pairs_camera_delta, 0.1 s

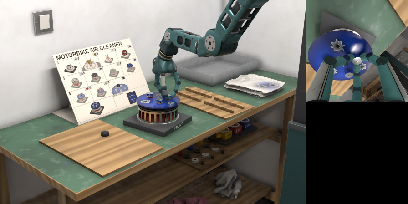R 58 -28 1819, 12 96 24, 73 7 -68, 19, tips 0 -17 151, 15 9 152, -15 9 152. Base. Camera 1541, 0 -93 -36

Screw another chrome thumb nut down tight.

position x=+0 y=+0 z=-1 rotation rx=+0.0 ry=-0.5 rz=-0.7 grip=-15 thumb thumb_x=+0 thumb_y=+10 thumb_z=-4 index index_x=-14 index_y=-9 index_z=-8 middle middle_x=+13 middle_y=-7 middle_z=-8 | base forward=+0 left=+0 turn_left=+0.0
